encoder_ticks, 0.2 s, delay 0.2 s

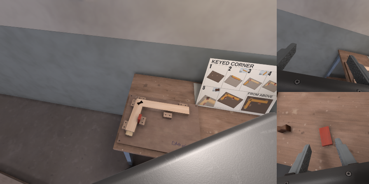R joints -16 84 -120 103 83 -9 -99, 33 -593 89, 56 -6 -82, -17 -98 -5, 52. L joints 0 55 36 127 -63 5 -96, 483 390 428, 77 -59 -25, -59 -80 9, 110. Torso joints 875. Base. Head -20 54. Camera 119 -25 741, 55 -20 -81, -33 -94 0
1864,3000,682,3225,2994,1942,924,52,2044,2675,2453,3496,1333,2105,954,110,875,0,0,2048,1826,2663

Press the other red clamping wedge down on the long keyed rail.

1773,2953,804,3162,2965,1915,914,52,2044,2674,2452,3495,1333,2104,953,110,875,0,0,2048,1827,2663
